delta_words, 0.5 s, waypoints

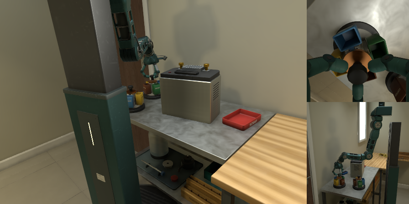R -35 344 1326, 0 100 0, -43 0 -90, 36, tips 0 -26 136, 23 13 136, -23 13 136. Base. Camera 470, -3 36 93, 100 9 0

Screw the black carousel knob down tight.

R away 1 cw 16 close 22t500505498i493496497m507496497 B500500500
